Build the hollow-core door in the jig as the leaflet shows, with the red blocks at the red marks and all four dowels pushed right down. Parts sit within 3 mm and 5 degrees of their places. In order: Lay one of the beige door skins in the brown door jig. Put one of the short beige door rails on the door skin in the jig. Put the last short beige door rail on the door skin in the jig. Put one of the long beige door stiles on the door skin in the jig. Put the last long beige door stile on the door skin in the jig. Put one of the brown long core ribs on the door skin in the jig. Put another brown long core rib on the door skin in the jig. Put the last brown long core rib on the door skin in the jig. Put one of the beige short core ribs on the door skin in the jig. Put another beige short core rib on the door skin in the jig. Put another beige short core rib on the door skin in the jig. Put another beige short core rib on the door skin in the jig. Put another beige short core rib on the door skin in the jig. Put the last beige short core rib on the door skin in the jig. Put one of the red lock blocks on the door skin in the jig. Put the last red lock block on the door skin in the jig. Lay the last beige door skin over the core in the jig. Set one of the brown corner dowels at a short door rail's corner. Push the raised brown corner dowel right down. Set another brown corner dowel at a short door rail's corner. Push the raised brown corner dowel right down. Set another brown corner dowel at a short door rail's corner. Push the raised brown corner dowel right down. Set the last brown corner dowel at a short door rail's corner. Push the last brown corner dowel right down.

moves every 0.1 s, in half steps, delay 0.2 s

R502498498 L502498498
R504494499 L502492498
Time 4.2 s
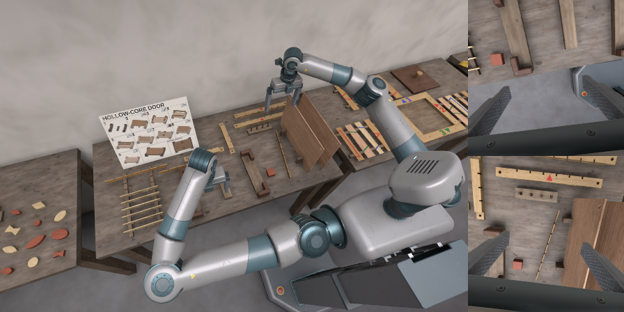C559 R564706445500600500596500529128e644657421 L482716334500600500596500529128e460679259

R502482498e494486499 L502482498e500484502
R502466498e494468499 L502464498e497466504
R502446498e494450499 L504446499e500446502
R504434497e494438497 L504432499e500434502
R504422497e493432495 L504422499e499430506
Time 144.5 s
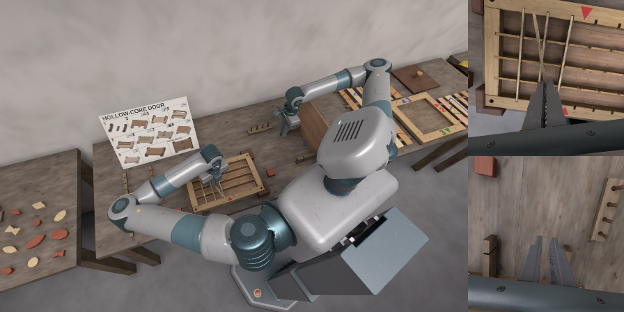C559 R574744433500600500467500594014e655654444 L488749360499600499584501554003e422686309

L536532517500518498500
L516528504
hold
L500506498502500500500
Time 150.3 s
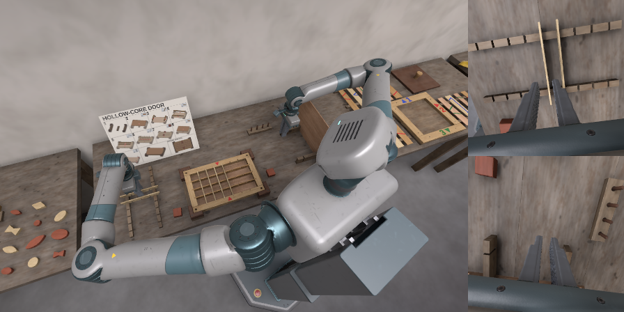C559 R574744433500600500467500594014e655654443 L398750352500600499467501594024e413674268

hold
hold
L504498501
L506498501
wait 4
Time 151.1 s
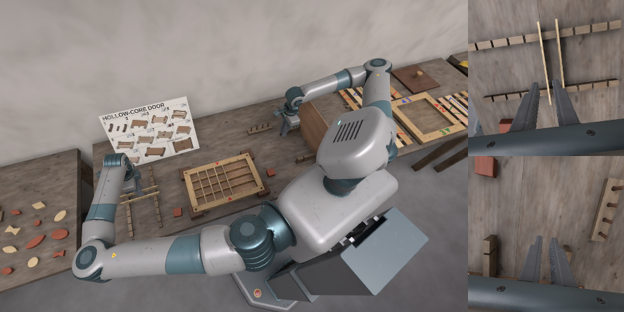C559 R574744433500600500467500594014e655654443 L399750352500600499467500595024e413674269

L502530498
L502562500502500500500e505524511
L502588500e506530513
L500590500
L500572500
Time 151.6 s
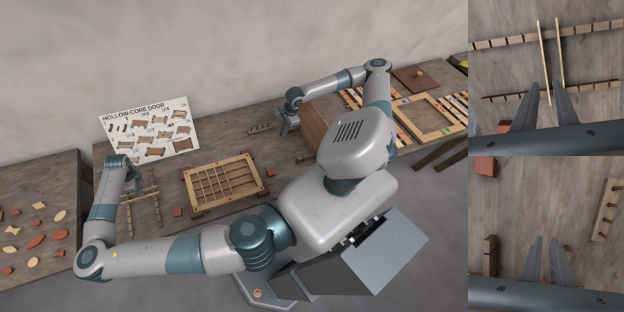C559 R574744433500600500467500594014e655654443 L399755352500600500467500595024e413676269

L500550498
L502526498
L502510498
hold
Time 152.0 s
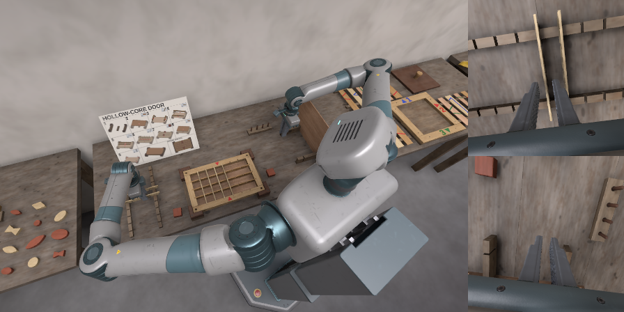C559 R574744433500600500467500594014e655654443 L399766352500600500467500595024e414680270

L500498500500500500476
hold
hold
hold
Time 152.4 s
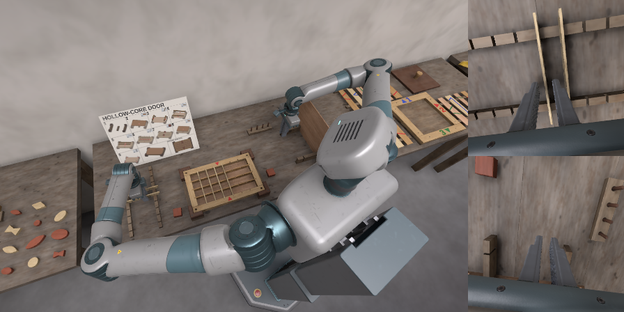C559 R574744433500600500467500594014e655654443 L399768352500600500467500595024e414680270

L502498498
hold
hold
hold
L502464498
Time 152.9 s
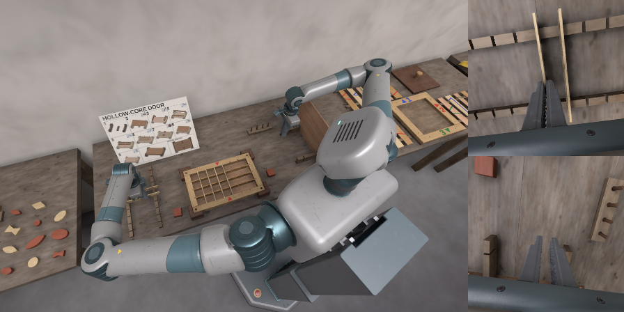C559 R574744433500600500467500594014e655654443 L399768352500600500467500595003e414680271

L504432499
L514400502500504500500
L534394505500512500500
L575414512500528500500
L615442517500546500500
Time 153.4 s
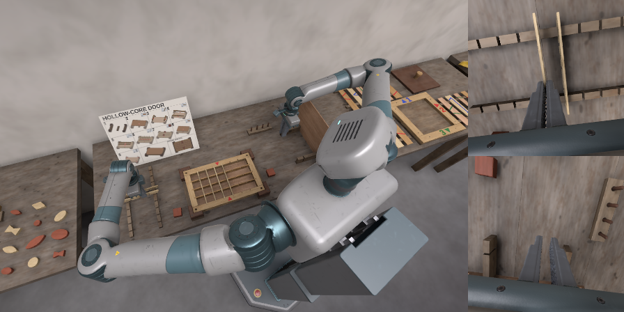C559 R574744433500600500467500594014e655654443 L400758353500600500468500595003e413676269

L646468524498558500500e498500530
L658480525498564500500e499506540
L664486526498564498500e501510557
L664490526498564498500e502516563
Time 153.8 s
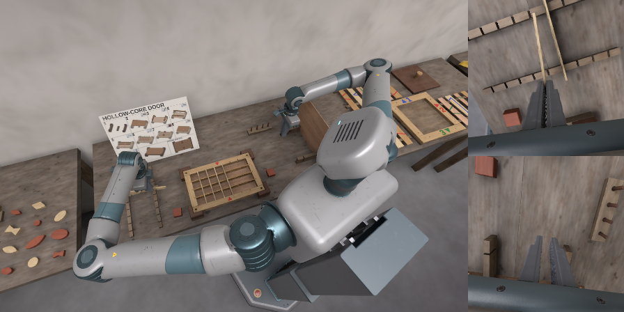C559 R574744433500600500467500594014e655654443 L417749355499600500492500600003e413675271

L666492526500564498500
L666494526500566498500
L666496526500566498500
L664498526500566498500
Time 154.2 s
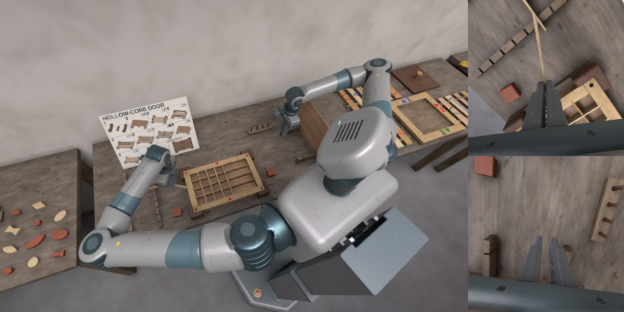C559 R574744433500600500467500594014e655654443 L442747360499600500527500596003e414678282

L664502526498564500500
L664504526500564500500e537532630
L664506526500564500500e546530637
L664506526500566498500
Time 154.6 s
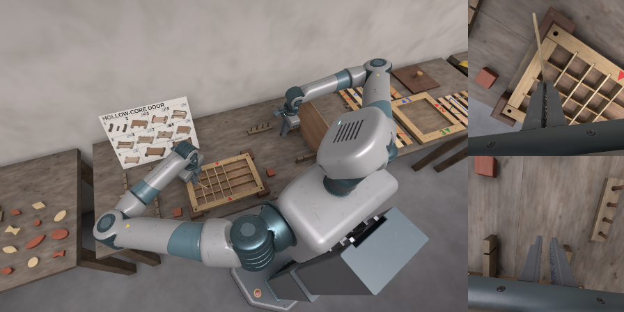C559 R574744433500600500467500594014e655654443 L465747363500600500555500583003e416682294

L662508526500564498500
L658508523500564498500
L637514520500556500500
L609518515500544500500
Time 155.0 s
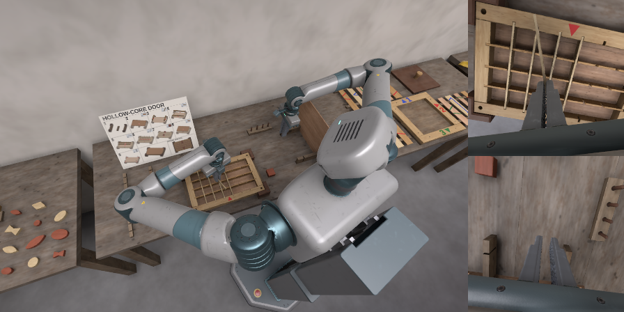C559 R574744433500600500467500594014e655654443 L494749368500600500583500555003e428688322

L571528510500528498500
L540532503
L516526500
hold
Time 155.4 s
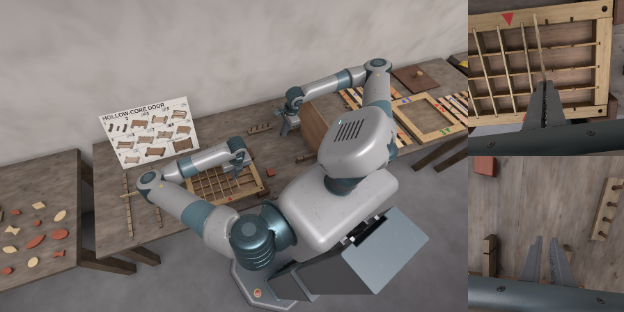C559 R574744433500600500467500594014e655654443 L510751371499600500594501535003e435692332

hold
hold
hold
hold
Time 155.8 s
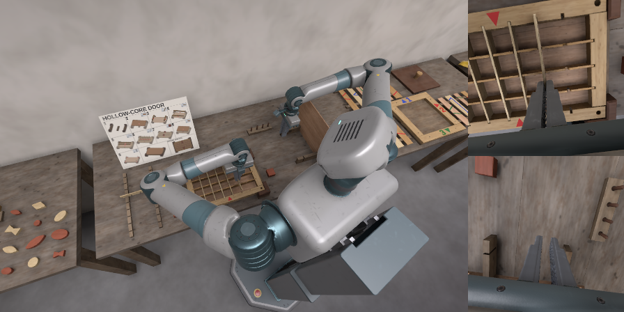C559 R574744433500600500467500594014e655654443 L512755371500600500594500533003e437694333

hold
hold
L497500496
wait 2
L499498496
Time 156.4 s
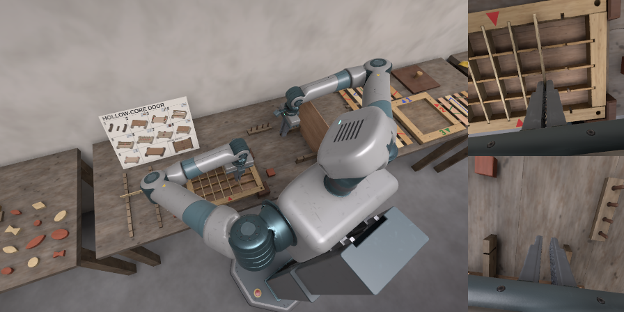C559 R574744433500600500467500594014e655654443 L512755371500600500594500533003e437694333

hold
hold
L499502496
L499508496
L501514496
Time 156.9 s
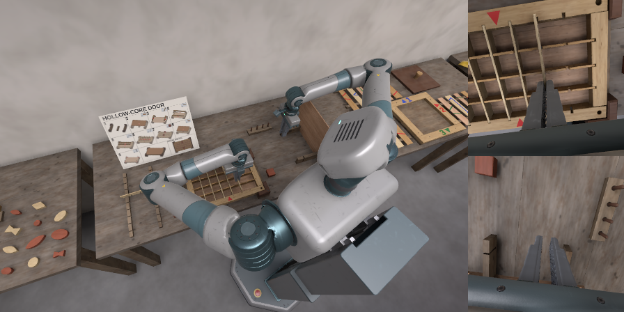C559 R574744433500600500467500594014e655654443 L512755371500600500594500533003e437694332

L500520498502502500500
L500522498
L498524498
L498526498
